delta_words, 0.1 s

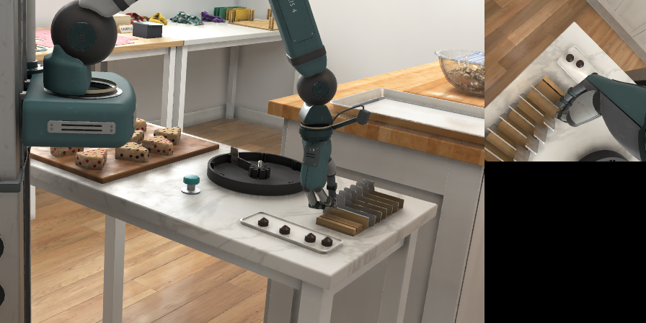R 216 483 1352, 43 76 50, -41 65 -64, 3, tips 15 38 124, 24 56 126, 6 56 125. Base. Camera 534, 2 30 95, 100 -8 0

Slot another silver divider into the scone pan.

R left 1 up 6 near 1 tipaway 0 close 3t501507498i499496499m500496498 B500500500
